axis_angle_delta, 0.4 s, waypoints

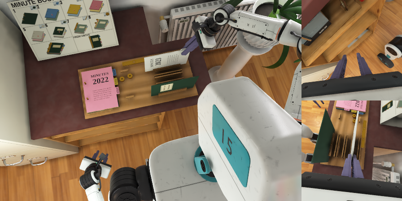R 540 -96 959, 0 43 -90, 100 -1 0, 4. L 199 389 691, 40 -8 -91, -53 -83 -16, 37. Base. Camera 97 161 1913, 26 -6 -96, -22 -98 0

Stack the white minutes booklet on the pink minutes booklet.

right position: 0.0 14.5 5.5; rotation: 0.69 0.68 0.24 0.4; gripper: 0.0
left position: 0.0 0.0 0.0
base: 0.0 0.0 0.0
